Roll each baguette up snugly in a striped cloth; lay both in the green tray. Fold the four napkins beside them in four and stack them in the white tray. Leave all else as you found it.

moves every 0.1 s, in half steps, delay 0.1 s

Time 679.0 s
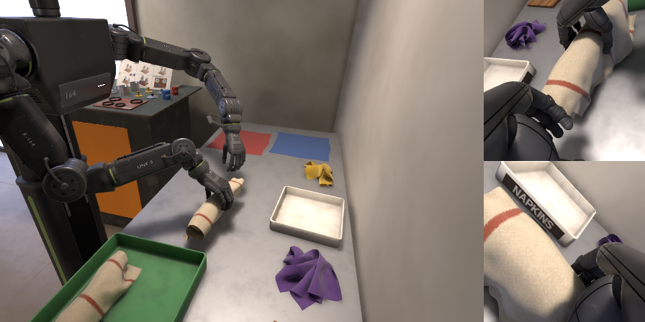C528 R486627417503600499596496474046t516509605i517570606m502565608r489565602l477562592e393594394 L490617459475596507452481586032t513483604i518439605m503438605r490438602l477436592e455543536

Rt498525495
Rt498526495i500495500m502480495l500499500
Ri500494500
hold
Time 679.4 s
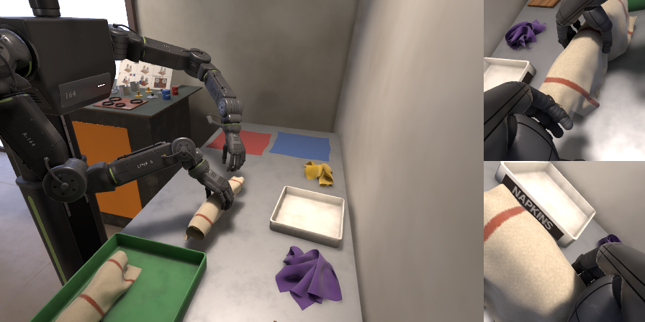C528 R486627418503600499596496474045t516509605i517570606m503565608r489564602l476561592e393594394 L490617459475596507452481586032t513483604i518439605m503438605r490438602l477436592e455543536

Rm501479494l500498500
hold
hold
hold
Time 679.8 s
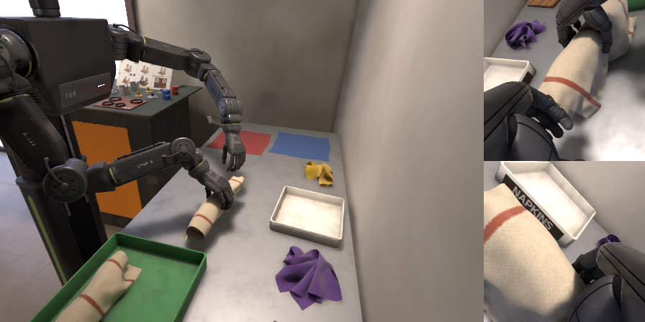C528 R486627418503600499596496474045t516510604i517570606m503564609r489564602l476560592e393594394 L490617459475596507452481586032t513483604i518439605m503438605r490438602l477436592e455543536

hold
hold
hold
hold
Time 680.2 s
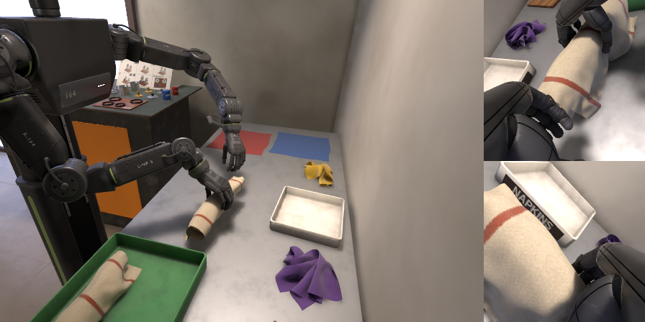C528 R486627418503600499596496474045t516510604i517570606m503564609r489564602l476560592e393594394 L490617459475596507452481586032t513483604i518439605m503438605r490438602l477436592e455543536

hold
hold
hold
hold
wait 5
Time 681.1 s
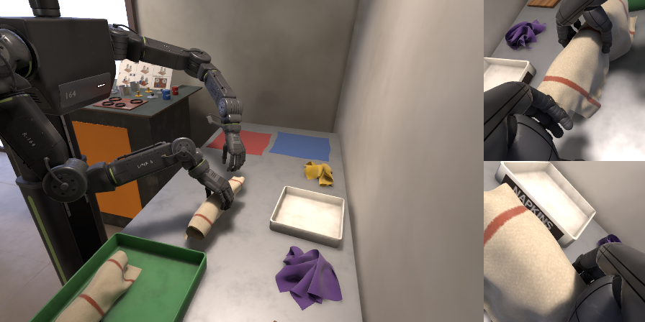C528 R486627418503600499596496474045t516510604i517570606m503564609r489564602l476560592e393594394 L490617459475596507452481586032t513483604i518439605m503438605r490438602l477436592e455543536

hold
Rr500498500
hold
hold
Rr500497500
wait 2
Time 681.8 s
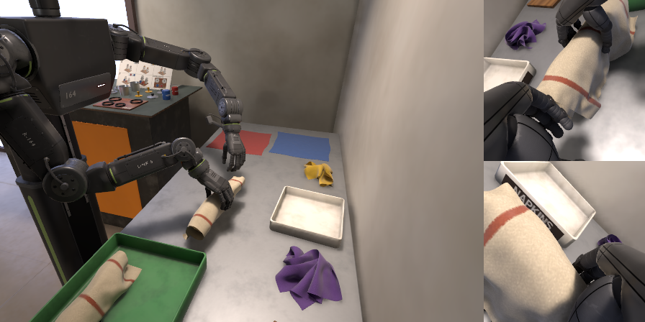C528 R486627418503600499596496474045t516510604i517570606m503564609r489563602l476560592e393594394 L490617459475596507452481586032t513483604i518439605m503438605r490438602l477436592e455543536

hold
Rt498526495l501499500
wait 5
Rr501497499
hold
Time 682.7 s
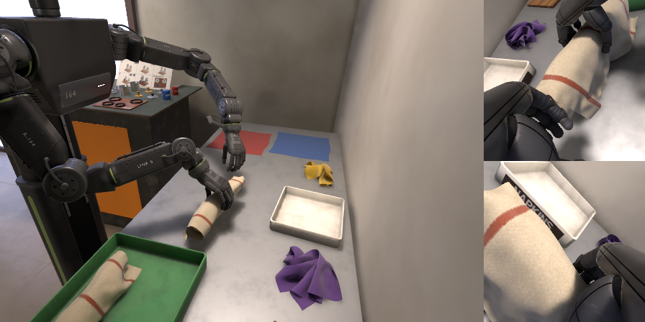C528 R486627418503600499596496474044t516510604i517570606m503564609r489563602l477560592e393594394 L490617459475596507452481586032t513483604i518439605m503438605r490438602l477436592e455543536

hold
hold
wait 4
R496494495500498500500
R496490491
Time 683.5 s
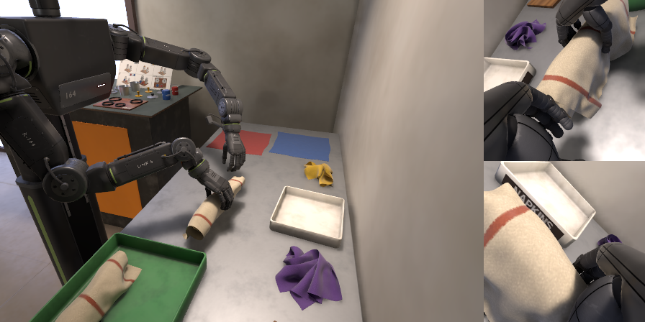C528 R486627418503600499596496474044t516510604i517570606m503564609r490563602l477560592e393594394 L490617459475596507452481586032t513483604i518439605m503438605r490438602l477436592e455543536

R494484483
R491478476500498500500
R489470468500496500500
R487464460500494500500
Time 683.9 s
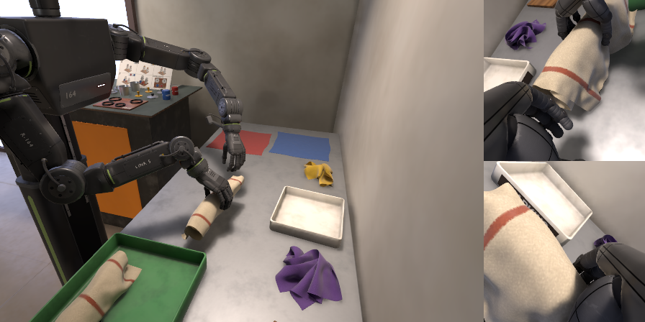C528 R486624415503600499597497475044t516510604i517570606m503564609r490563602l477560592e392594392 L490617459475596507452481586032t513483604i518439605m503438605r490438602l477436592e455543536

R486460452500494500500e498492445
R486458450500494500500e501486431
R484460444500494500500e498484429
R484466437500494500500
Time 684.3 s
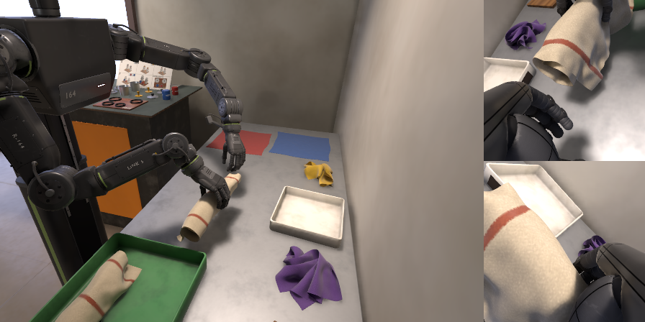C528 R484618407504600499598496478044t516510604i517570606m503564609r490563602l477559592e391593384 L490617459475596507452481586032t513483604i518439605m503438605r490438602l477436592e455543536

R481474431502492501500
R480480423
R477488417500494500500
R477492410500494500500
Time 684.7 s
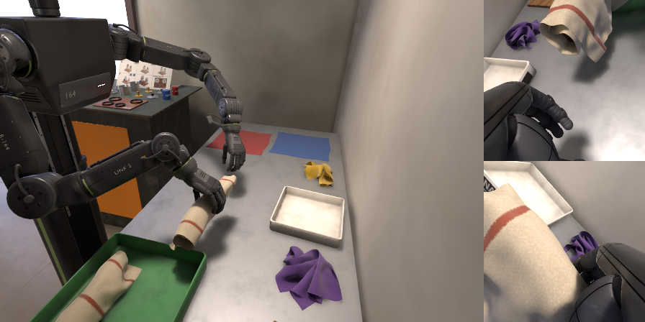C528 R481614396503600500598497482044t516510604i517570606m503564609r490563602l477559592e389591374 L490617459475596507452481586032t513483604i518439605m503438605r490438602l477436592e455543536

R476496407500494500500i500493499
R476498407500494500500
R476498407500494500500
R476498407
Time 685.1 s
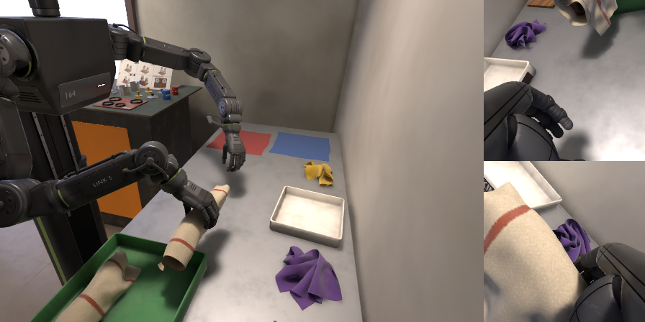C528 R477613380503600500599497486044t516510604i517570606m503564609r490563602l477559592e383589365 L490617459475596507452481586032t513483604i518439605m503438605r490438602l477436592e455543536

R477498405500496500500m501479494
R477498405498494499500r500498500
R477498405i500492500
R476498407500494500500m501479493
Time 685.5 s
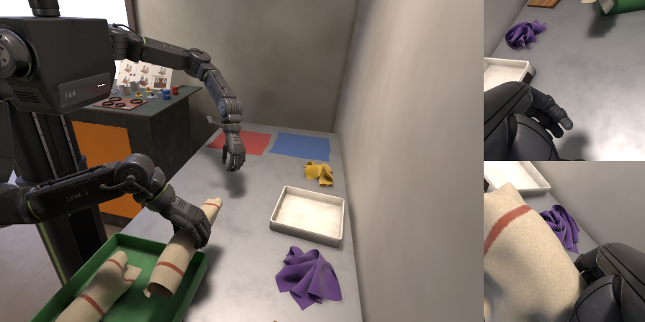C528 R474614364503600500599497489044t515511604i517570605m502563609r490563602l477559592e377585356 L490617459475596507452481586032t513483604i518439605m503438605r490438602l477436592e455543536

R476498407500494500500r500497500
R476498407
R477500410498496499500
R478504415498496499500
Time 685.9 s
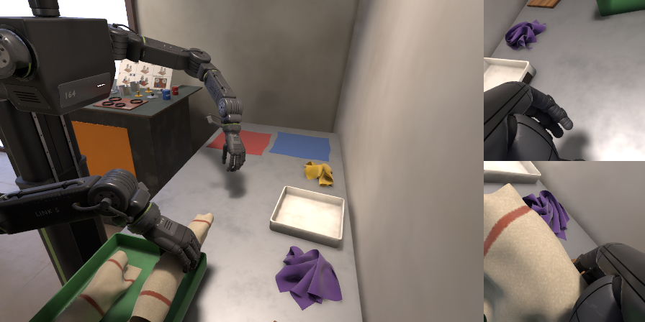C528 R470614349504600500600497492043t515511604i517570606m502562609r490562602l477559592e371580348 L490617459475596507452481586032t513483604i518439605m503438605r490438602l477436592e455543536

R479510425500496500500
R480514435
R482520448500498500500r500497499
R485522459
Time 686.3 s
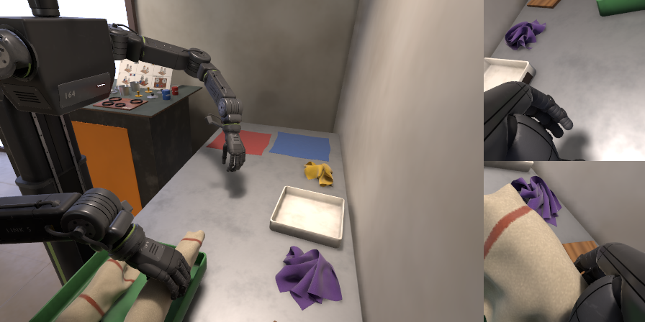C528 R467616336504600501600496494043t515511604i517570606m502562609r490562602l477559592e368576343 L490617459475596507452481586032t513483604i518439605m503438605r490438602l477436592e455543536

R488524470l500499500
R490522478
R493516484
R494510490
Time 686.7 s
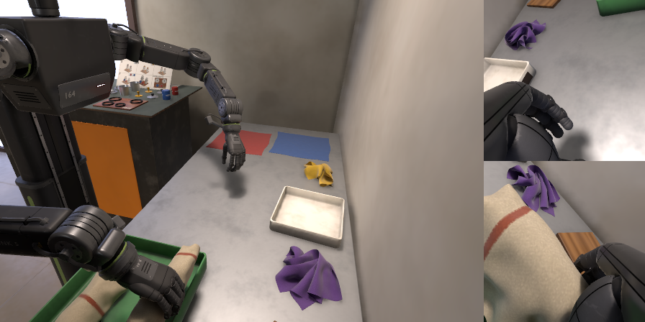C528 R465620331504600501600496494043t515511604i517570606m502562609r489562602l477559592e367575342 L490617459475596507452481586032t513483604i518439605m503438605r490438602l477436592e455543536

Rl500499500
hold
hold
hold
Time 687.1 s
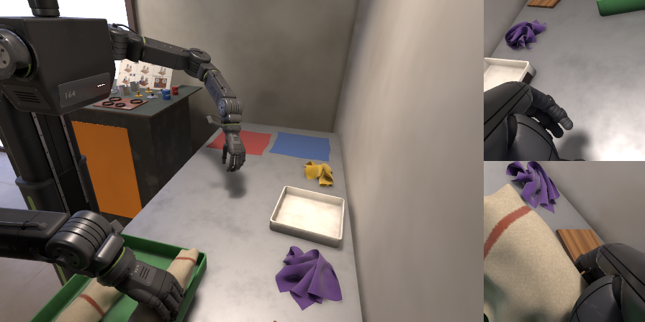C528 R465621330504600500600496494043t515511604i517570606m502562609r489562602l477559592e367575342 L490617459475596507452481586032t513483604i518439605m503438605r490438602l477436592e455543536

hold
R498498503l500499500
hold
R498498503
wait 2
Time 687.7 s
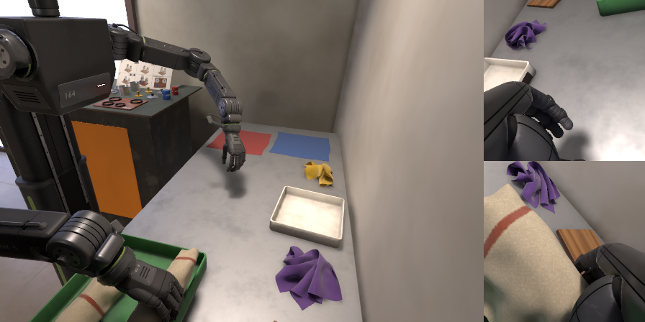C528 R465621330504600500600496494043t515511604i517570606m502562609r489562602l477559592e367575342 L490617459475596507452481586032t513483604i518439605m503438605r490438602l477436592e455543536

Rl500498500
hold
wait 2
Rl501499500
hold
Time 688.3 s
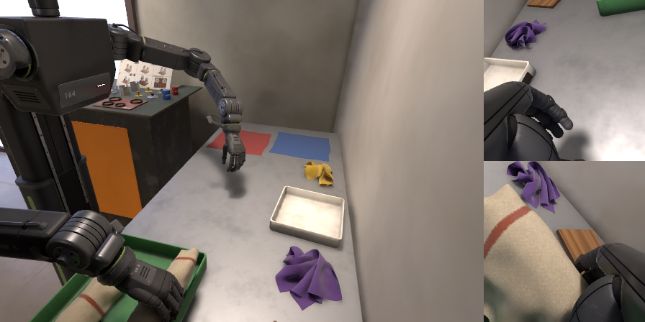C528 R465621330504600500600496494043t515511604i517570606m502562609r489562602l476558592e367575342 L490617459475596507452481586032t513483604i518439605m503438605r490438602l477436592e455543536

hold
hold
hold
hold
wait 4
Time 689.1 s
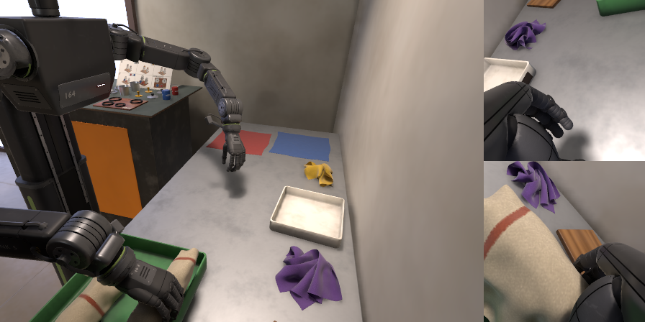C528 R465621330504600500600496494043t515511604i517570606m502562609r489562602l477559592e367575342 L490617459475596507452481586032t513483604i518439605m503438605r490438602l477436592e455543536

hold
hold
hold
hold
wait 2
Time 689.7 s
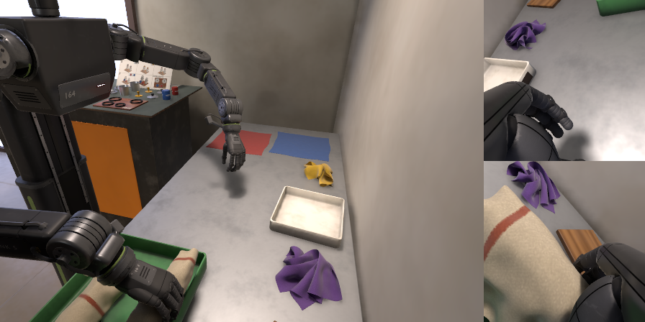C528 R465621330504600500600496494043t515511604i517570606m502562609r489561602l477559592e367575342 L490617459475596507452481586032t513483604i518439605m503438605r490438602l477436592e455543536

hold
hold
hold
hold
hold
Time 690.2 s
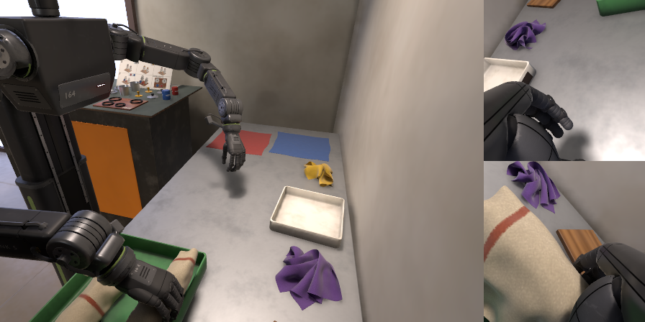C528 R465621330504600500600496494043t515511604i517570606m502562609r489561602l477559592e367575342 L490617459475596507452481586032t513483604i518439605m503438605r490438602l477436592e455543536

hold
hold
hold
hold
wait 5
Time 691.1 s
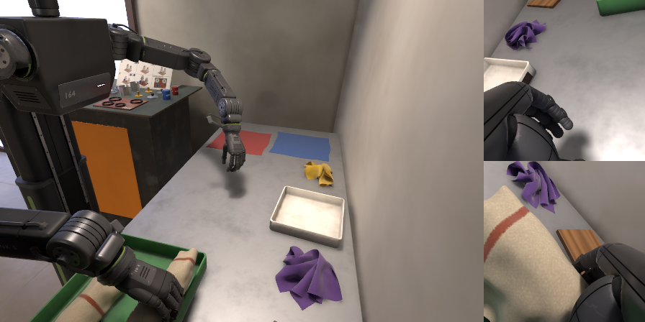C528 R465621330504600500600496494043t515511604i517570606m502562609r489561602l477559592e367575342 L490617459475596507452481586032t513483604i518439605m503438605r490438602l477436592e455543536

hold
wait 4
R498502503500498500500
R498508503500496500500
R498516503500494500500
